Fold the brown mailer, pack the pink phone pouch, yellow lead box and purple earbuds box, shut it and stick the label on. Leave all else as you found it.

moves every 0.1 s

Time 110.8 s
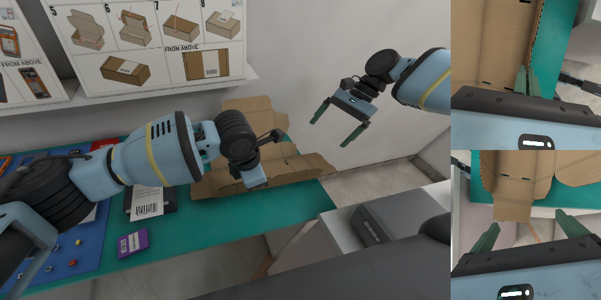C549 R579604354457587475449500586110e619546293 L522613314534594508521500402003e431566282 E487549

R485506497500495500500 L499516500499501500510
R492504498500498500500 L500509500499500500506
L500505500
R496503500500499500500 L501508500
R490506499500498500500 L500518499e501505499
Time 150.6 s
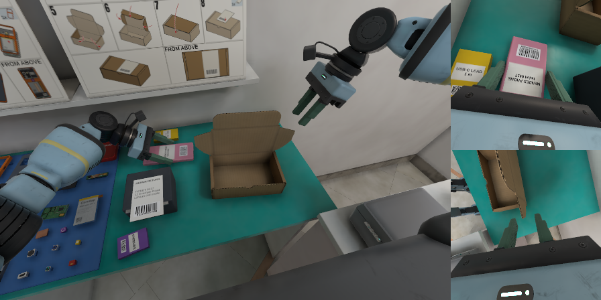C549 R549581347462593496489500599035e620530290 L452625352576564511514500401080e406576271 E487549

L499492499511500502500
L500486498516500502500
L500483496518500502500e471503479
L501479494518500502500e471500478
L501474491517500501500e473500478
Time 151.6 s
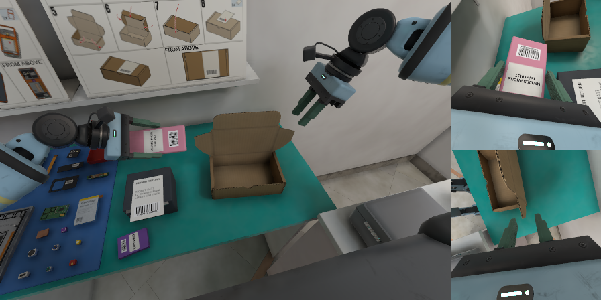C549 R549581347462592496489500599035e620530290 L452595339577552538512546412080e377573248 E487549

L522470456494505497500e486488488
L537485463491503497500
L549500473489502498500
L556511484489501500500
L557517492489500501500
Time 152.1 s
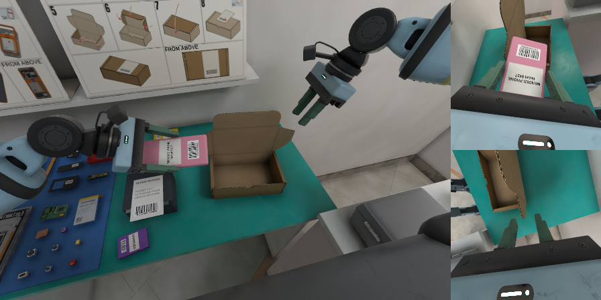C549 R549581347462593496489500599035e620530290 L473589322580554526509532406080e378571250 E487549

L557519498488499501500e533504534
L555520502487499502500e537502535
L552519505487499502500e541503533
L549519507488499502500e542504529
L542517510490499501500e540503524
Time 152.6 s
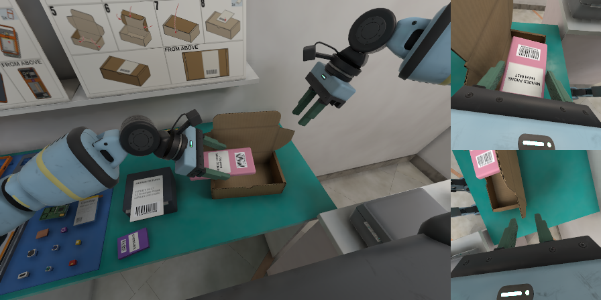C549 R549581347462593496489500599035e620530290 L502600323577562514510510401080e398573268 E487549

L536516511492500501500
L529514512495500501500
L524513511496500500500
L513508506
L504502502
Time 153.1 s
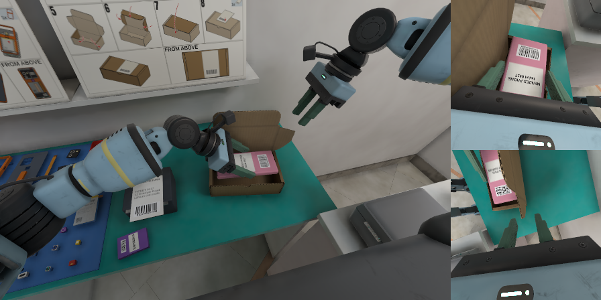C549 R549581347462593496489500599035e620530290 L517607328577564507510499401080e414575274 E487549

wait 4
L500499500
hold
L500499500
hold
L500499500
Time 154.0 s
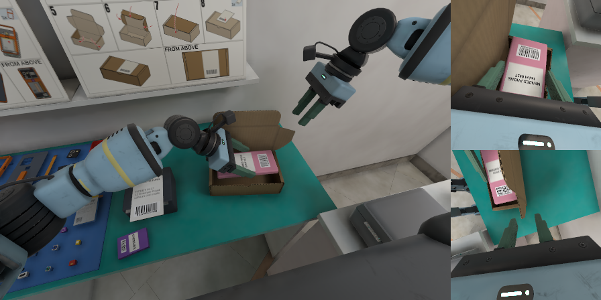C549 R549581347462593496489500599035e620530290 L517607328577564508510500401080e415575275 E487549

hold
L500500500500501502500
L499503500500504504500
L499506500500504507500
L499511500499502510500
L500513500499500512500
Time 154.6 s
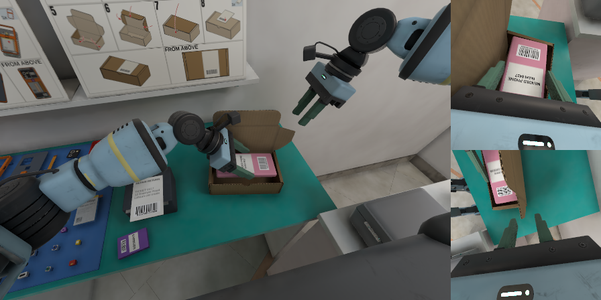C549 R549581347462593496489500599035e620530290 L516610328570571504506500400080e418573277 E487549

L500516500499500512500
L499518500500500510500
L499519500500500506500
L500517500500500503500e505502501
L500514500e503502500
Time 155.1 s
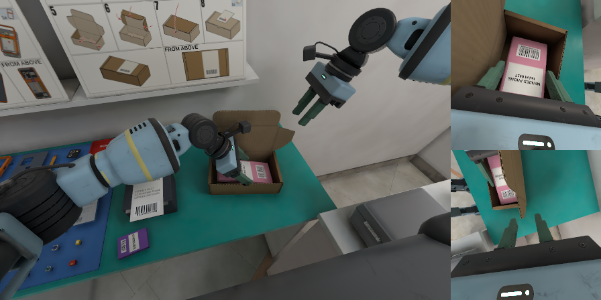C549 R549581347462593496489500599035e620530290 L516619328559581503506500400080e423571279 E487549

L499513500
L498512500
L499512500
L500507500
L500505500500500501510
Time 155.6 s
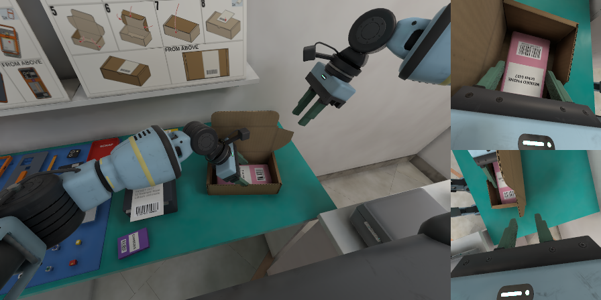C549 R549581347462593496489500599035e620530290 L516624328559581503506500400080e423573278 E487549

L500503500500500501505
hold
hold
hold
hold
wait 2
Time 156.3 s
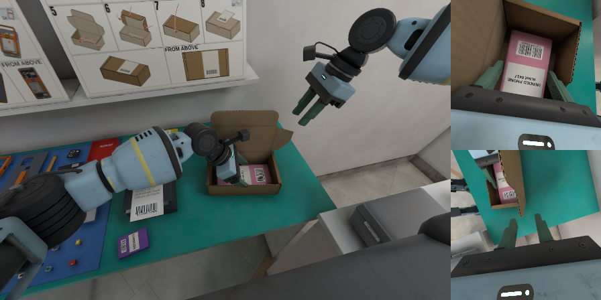C549 R549581347462593496489500599035e620530290 L516625328558581503506500400085e424574278 E487549

L500487500
L500474500
L500463500
L497459499499498501500
L483467493493485503500e480476502
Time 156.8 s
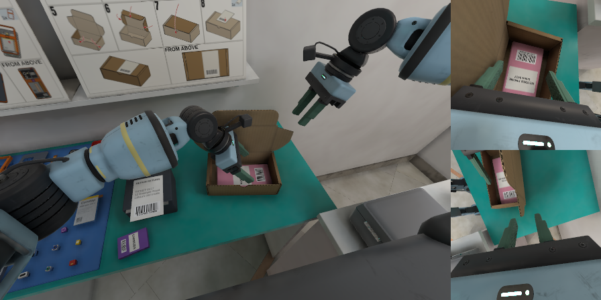C549 R549581347462593496489500599035e620530290 L516610328558581504507500400085e421567280 E487549

L467479488488471505500e466477496
L448490491488464506500e456481489
L436496497491464507503e454484484
L431502508496466506500e456489480
L431506518500468506507e463493480
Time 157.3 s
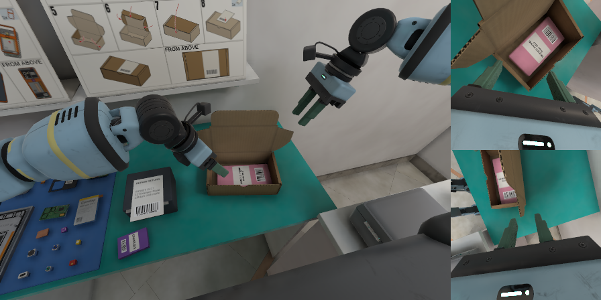C549 R549581347462592496489500599035e620530290 L488604327541588522564490424088e399557273 E487549

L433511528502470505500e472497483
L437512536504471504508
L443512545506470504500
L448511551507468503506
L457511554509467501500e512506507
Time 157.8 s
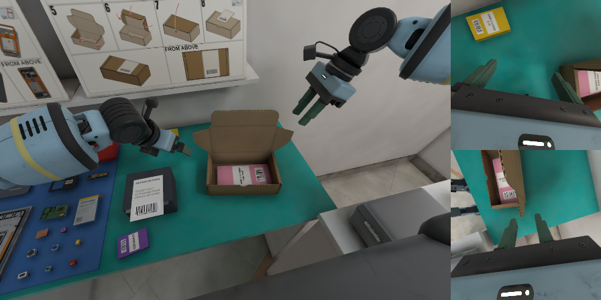C549 R549581347462593496489500599035e620530290 L455610347514587546596500471109e391558268 E487549

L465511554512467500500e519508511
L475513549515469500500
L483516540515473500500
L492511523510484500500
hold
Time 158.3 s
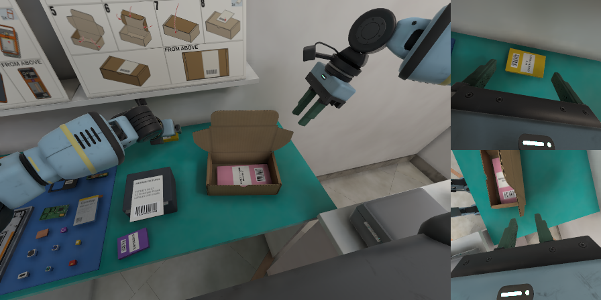C549 R549581347462593496489500599035e620530290 L441617369486575565598500521109e402565273 E487549

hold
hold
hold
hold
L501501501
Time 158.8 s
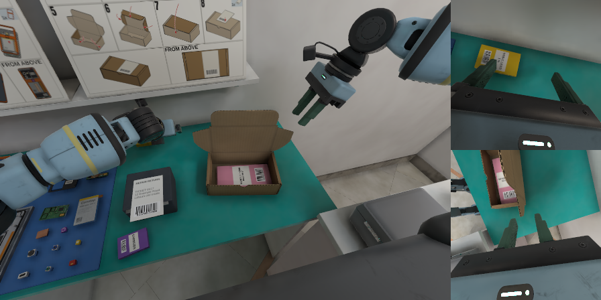C549 R549581347462593496489500599035e620530290 L442617370486574565598500521109e402565273 E487549

L501501501
hold
hold
hold
L482503496500501500500
L465506492e474499485
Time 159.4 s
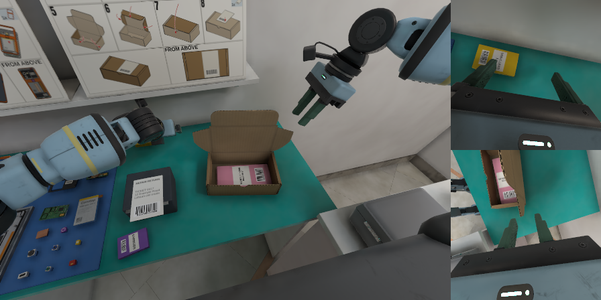C549 R549581347462592496489500599035e620530290 L439617369486574565598500520109e400565272 E487549

L459507491500502500500e471498482
L465505494e477499484
L478508501500501500500e491502493
L492511508
L498511511
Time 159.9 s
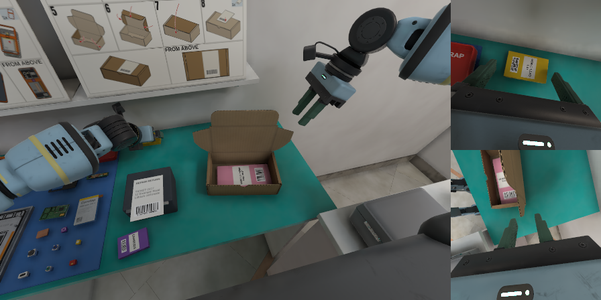C549 R549581347462593496489500599035e620530290 L425622368488574566598500518109e393566267 E487549

L498510510
L499507507
L499504504
hold
hold
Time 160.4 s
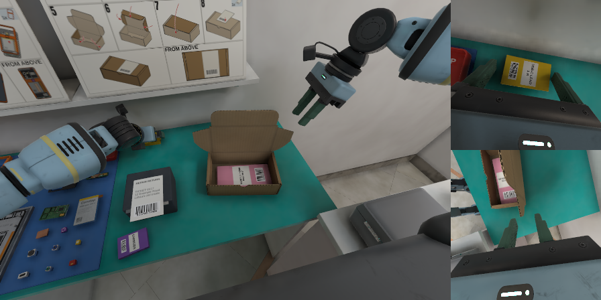C549 R549581347462593496489500599035e620530290 L424625372488574566598500518109e396567268 E487549

L501500500500500500494
hold
L500500500500500500494
hold
L500500500500500500494
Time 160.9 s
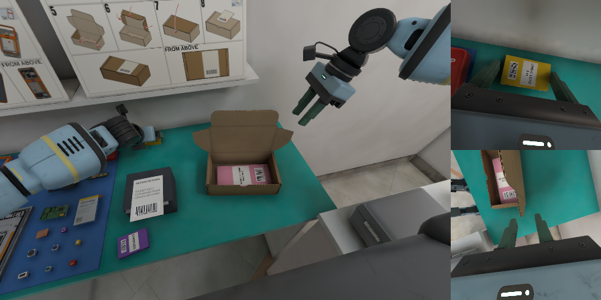C549 R549581347462593496489500599035e620530290 L424625372488574566598500518097e396567268 E487549

hold
L500500500500500500494
hold
hold
L500500500500500500494
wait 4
L499500500
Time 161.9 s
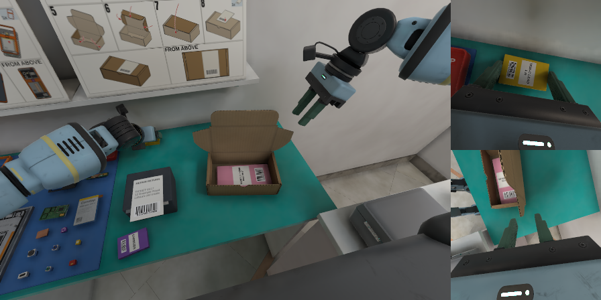C549 R549581347462593496489500599035e620530290 L424625372488574566598500518088e396567268 E487549

hold
hold
hold
L502491491499500500500
L505482481498500499500
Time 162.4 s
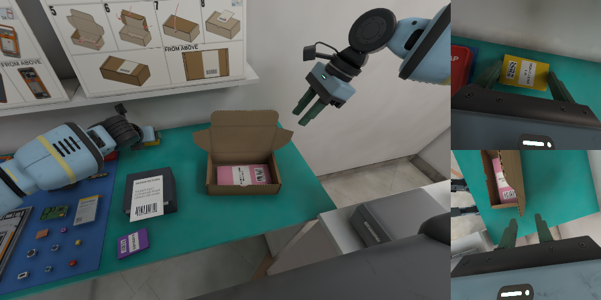C549 R549581347462593496489500599035e620530290 L425623369488575565598500518088e394567267 E487549

L512473473492499497500
L521470467486499495500e491478500
L531469462486500496500e495477503
L537474458488501499500e499482503
L542478457491503501500e503487505
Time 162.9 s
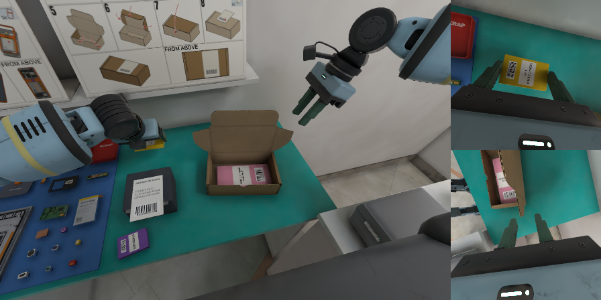C549 R549581347462592496489500599035e620530290 L439608350492587549598499518088e389557267 E487549

L545481459494504502500e508490508
L548486461497505504500e513492511
L552488465499506504500
L555493469501506504500
L557496475502505504500
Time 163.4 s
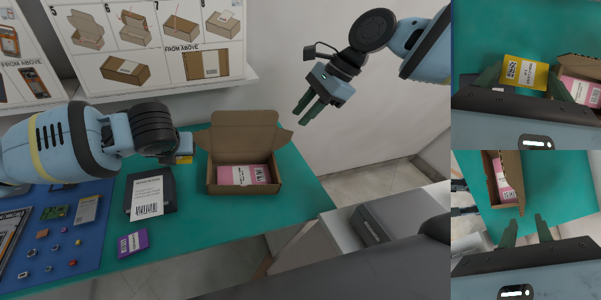C549 R549581347462593496489500599035e620530290 L467601331491587548599506508088e398554273 E487549

L559499482504505503500e542500521
L561503488505505501500e546501519
L561506494506504499500e549505516
L560508498506502498500e550509512
L555510501506501497500e547511508
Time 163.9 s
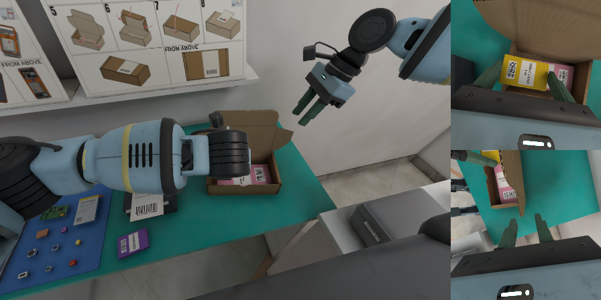C549 R549581347462593496489500599035e620530290 L499604327493582557600506503088e424556283 E487549

L548513503507501497500e541511504
L538518505507500496500e532513501
L530519507507500496500
L519522508505501497500
L510522508503501498500
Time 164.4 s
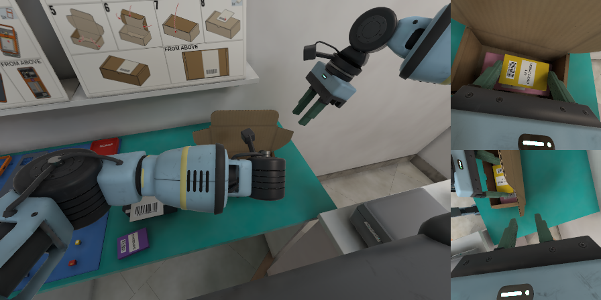C549 R549581347462593496489500599035e620530290 L516614330498575566600501503088e440563283 E487549

L504521507
L501518506501500500510
L499510504
hold
L499501500
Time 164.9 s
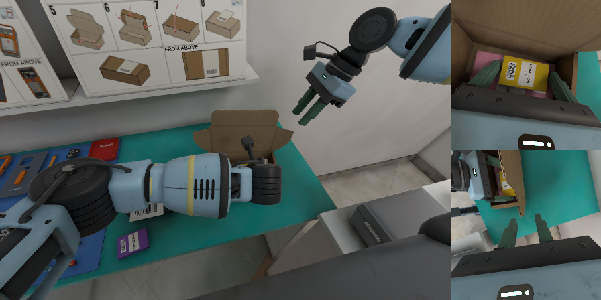C549 R549581347462593496489500599035e620530290 L517620332498574567600500503098e442567282 E487549

hold
hold
hold
L500490496e499492502
L499478491499499500500e497486503
L490469482493497501500e491483504
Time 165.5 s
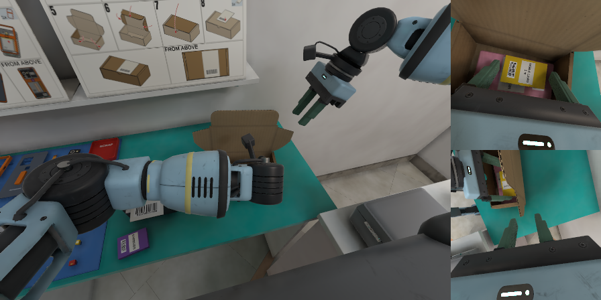C549 R549581347462593496489500599035e620530290 L516616330498575567600500503098e441565283 E487549

L478467473487495502500e484483504
L467471464484494503500e476487502
L460478458483493503500e470493499
L455487456483492502500e466487498
L453494455484492502500e462471498
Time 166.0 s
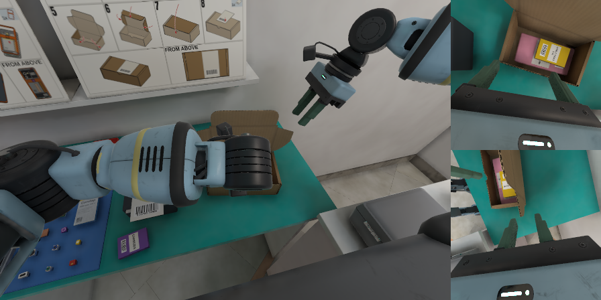C549 R549581347462592496489500599035e620530290 L499603311489590543599506514098e427558283 E487549

L451500455485492502500e459467495
L450503457485492502497e457482490
L449507460486493501500e453500484
L448510463487494500500e451507479
L447512466489495499500e449507473
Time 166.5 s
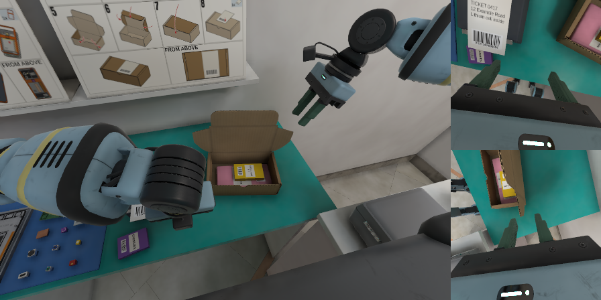C549 R549581347462592496489500599035e620530290 L472604289484597518596512524095e403550276 E487549

L447513471491495498500
L451515478494495497500
L456516485497494496500
L462518493502491494500
L469517500505490492500
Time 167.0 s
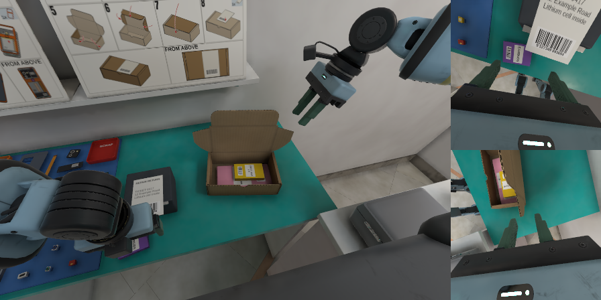C549 R549581347462592496489500599035e620530290 L447612279490599510594506534095e377555255 E487549

L482511501504493495500
L494503500
hold
L500500501500500500500
hold
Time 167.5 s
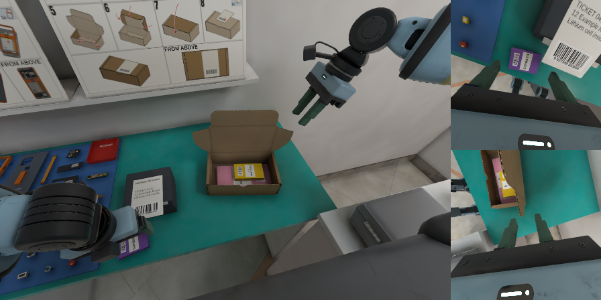C549 R549581347462592496489500599035e620530290 L442615279494599513592500540095e372557247 E487549

L499502500
L499509500
L499516499500501499500
L498517499
L498516500e500504498
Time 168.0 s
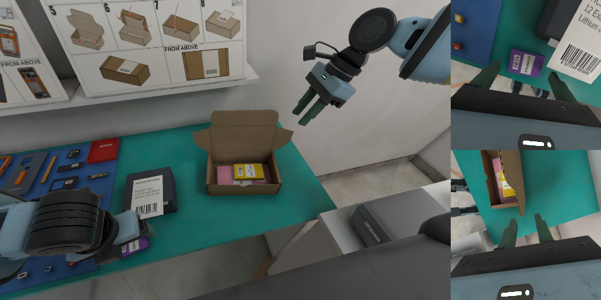C549 R549581347462593496489500599035e620530290 L442621279495599513592500539095e371560246 E487549

L499515501
L500513501
L500508500
hold
hold
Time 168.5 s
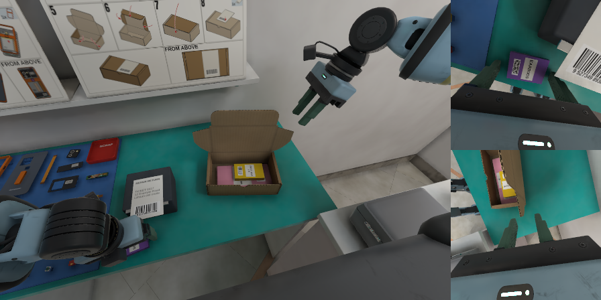C549 R549581347462593496489500599035e620530290 L441626279495599513592500539095e372561246 E487549

L501500500500501500494
hold
L500500500500500500494
hold
L500500500500500500494
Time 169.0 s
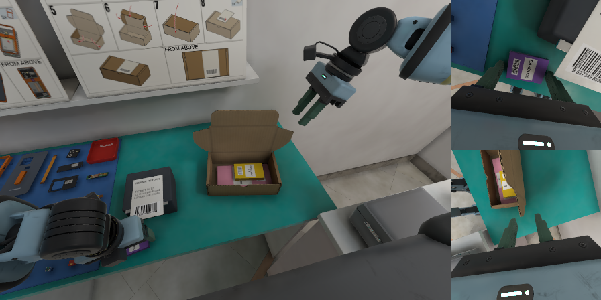C549 R549581347462593496489500599035e620530290 L441626279495599513592500539077e372561246 E487549

hold
L500500500500500500494
hold
L500500500500500500494
hold
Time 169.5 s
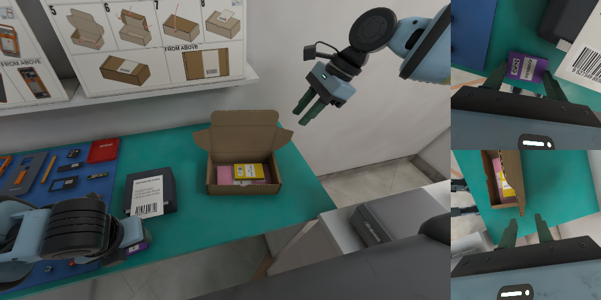C549 R549581347462593496489500599035e620530290 L441626279495599513592500538069e372561246 E487549

hold
hold
L500488499500500500494
L503475497498502500500
L515468491492511500500
L529466486488521500500
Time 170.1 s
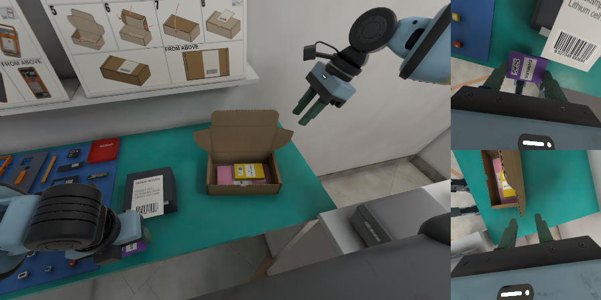C549 R549581347462593496489500599035e620530291 L446615276497600506596502528068e373558249 E487549

L541465490489528499500
L548466498493532497500e534482541
L549471513498535495500
L546477527503537493500
L541483539505537493500
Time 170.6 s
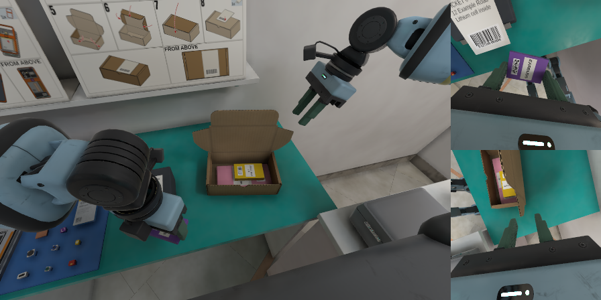C549 R549581347462593496489500599035e620530290 L471600282505600500594495465068e390550268 E487549

L536487548507536494500
L533492553507536495500
L532496556508537496500e531497517
L530502556507537497500e533498516
L528508553507536499500
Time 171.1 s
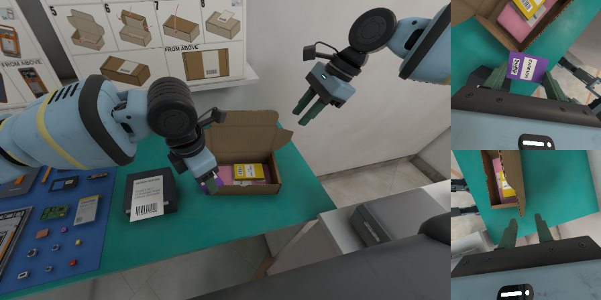C549 R549581347462593496489500599035e620530290 L488598311514599503549496413068e407549278 E487549

L523518545505532500500
L518525537504528501500
L512530526503523501500
L507531517502517501500
L502530511501511500500
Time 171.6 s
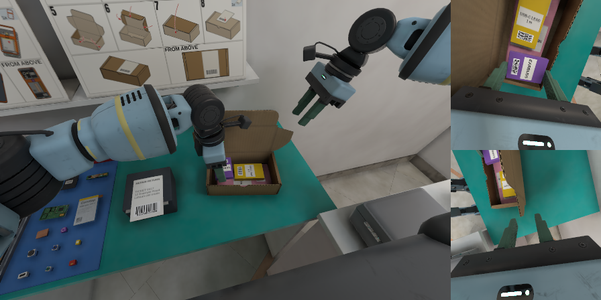C549 R549581347462593496489500599035e620530290 L496612326514599501507500400068e422555283 E487549

L501526506500507500500
L500523503
L501519501501501500510e503506500
L500512500501500500506
hold
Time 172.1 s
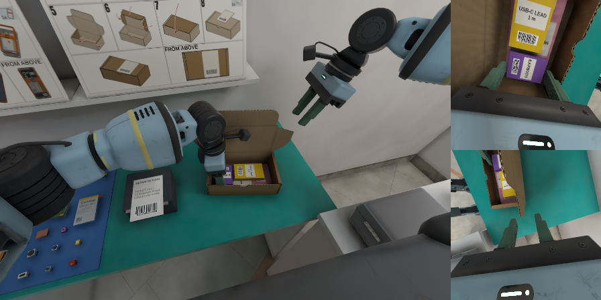C549 R549581347462593496489500599035e620530290 L496621327514599501503500400074e425560282 E487549

hold
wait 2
R500501500 L500499500
R500502500e500498500 L500496500e502506497
Re499494500 L499491501e503507495
Re498491500 L500488501e504503494
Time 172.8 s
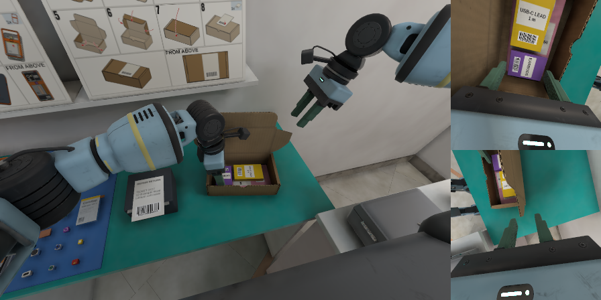C549 R549584348462593496489500599035e620532291 L496621328514599501503500400074e425564282 E487549

R500502500e498489500 L500486501e505498494
R500502500e497487500 L500482501501500501500e505493493
Re497485500 L499480501e506490492
Re496484500 L500480500e507487491
Re495483499 L500480500e508485490
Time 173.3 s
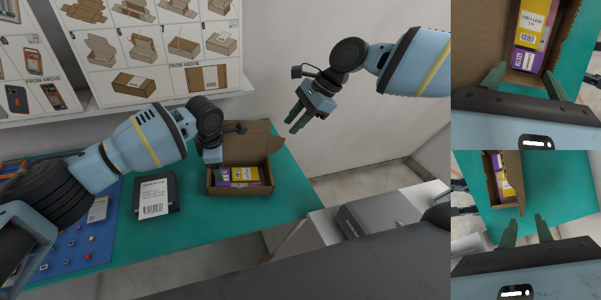C549 R548596353462593496489500599035e617535296 L494622334514599502503501400074e427571284 E487549

R500501500e494483499 L500480500e509484489
Re493484499 L500481500500500500500e509484489
R500500500e493485499 L500484500e509486489
Re493488498 L500488500e510489490
R500499500e494490498 L500490500e509492491
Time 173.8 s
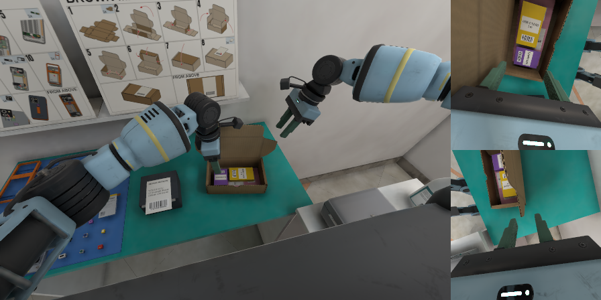C549 R546607362463593496489500599035e611539304 L492624343514599501503501400074e430575287 E487549

Re495493498 L500494499e508496492
R500499500 L501499499499500500500e507501494
L500501500e505504497
hold
hold
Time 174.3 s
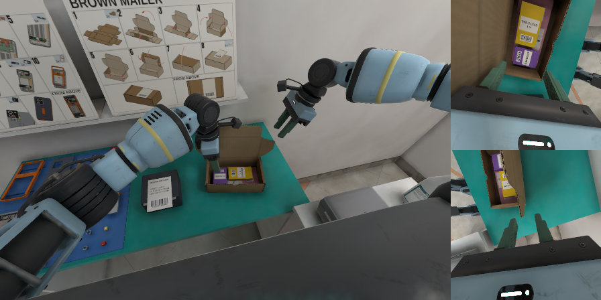C549 R545610364463593496489500599035e610539306 L492626344514599500503500400074e433577286 E487549

L500498500
hold
L495493499501500498496
L480475495502500493500
L465460496503499489473
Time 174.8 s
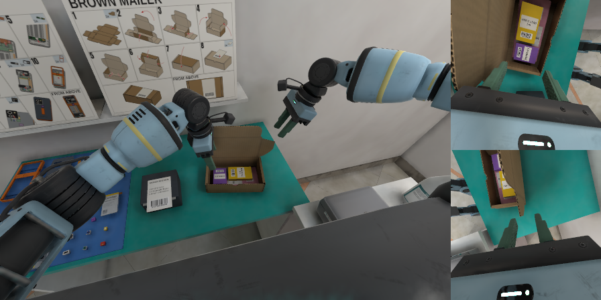C549 R545610364462593496489500599035e609539306 L486619343521598503503502400064e426578285 E487549

L458461510502499489500
R499500500 L461471526500500489479
L471483537499501491500
L479493539498501493500
L488497526498501495500
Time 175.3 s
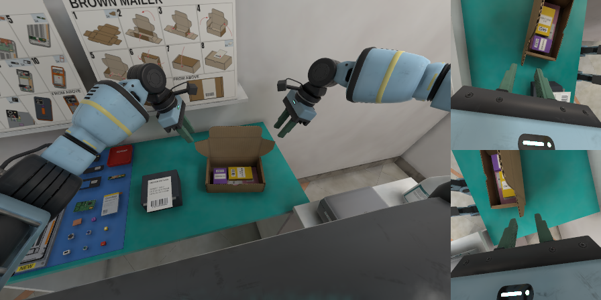C549 R545610364463593496489500599035e609539306 L470609358537593501503500400035e418571286 E487549

L496498510
hold
hold
R492515496500504500500 L508517499502500501497
R483531493501508500494 L515534499502500501485
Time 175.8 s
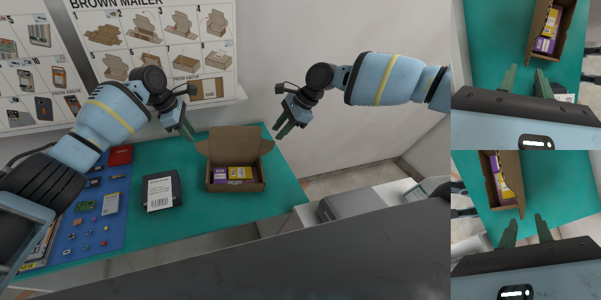C549 R543614363463593498493500600032e609540306 L472614359537593502502501400029e421570287 E487549

R482537493501507500500 L517539499
R485530497501503501494e490509507 L514531501501500500479
R492519499 L508519501
R497506500500501500494
hold
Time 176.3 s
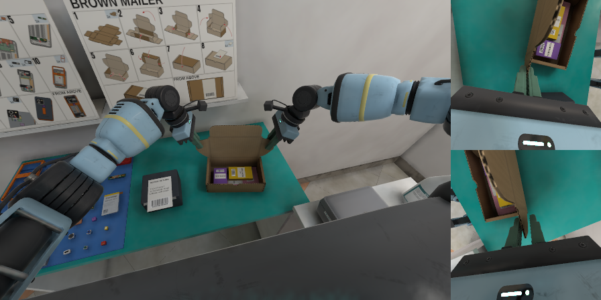C549 R538625362462593501498499600017e606544309 L477624359537593503502502400002e426576287 E487549

R500500501500500500494
hold
R500500500500500500497
R500499500
R500499501500500500497
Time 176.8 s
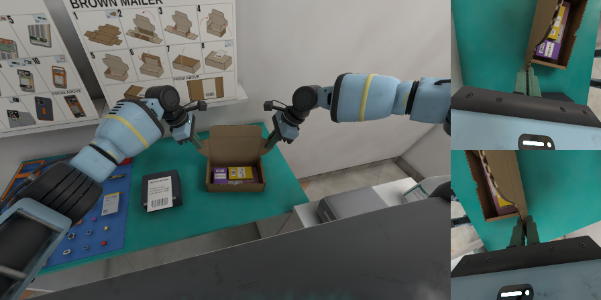C549 R538625362463593501498499600003e606544309 L476624359537593503502502400002e426576286 E487549

hold
R500499500500502500500 L501503499500498500500
R500499498499512500500 L501503497499487500500
R500499495498524500500 L501503494498476500500
R498499493498529500504 L502503493499471500500
